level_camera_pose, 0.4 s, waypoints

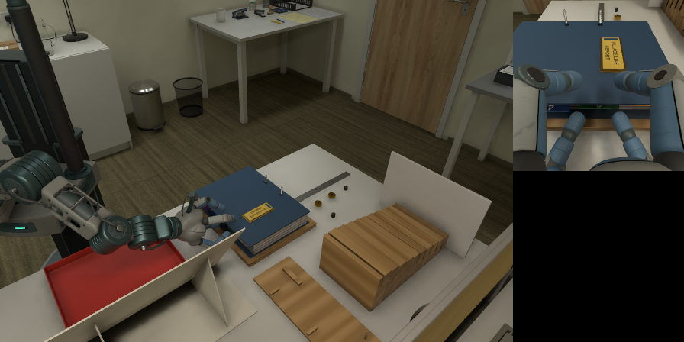R -106 770 796, 71 42 56, 20 65 -74, 58, tips 0 -39 157, 38 0 157, 0 38 157, -39 0 157. Base. Camera 1597, 0 59 81, 100 1 0
R474692449571542556520565426058t500500500i500500500m500500500r500500500 B500500500

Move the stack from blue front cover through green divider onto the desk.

R477697452572540556521565427059t500499501
